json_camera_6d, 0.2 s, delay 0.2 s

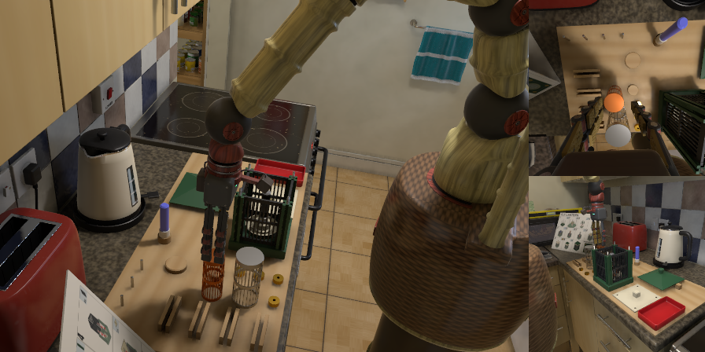R -95 135 1022, -12 83 54, 16 -52 84, 58. Camera 1738, 11 -84 -54
{"arm": {"position": [-0.095, 0.135, 1.022], "rotation": [-0.980, -0.187, 0.074, 0.162, -0.519, 0.839], "gripper": 0.058}}

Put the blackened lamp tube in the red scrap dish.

{"arm": {"position": [-0.047, 0.069, 1.051], "rotation": [-0.980, -0.180, 0.079, 0.162, -0.515, 0.841], "gripper": 0.034}}
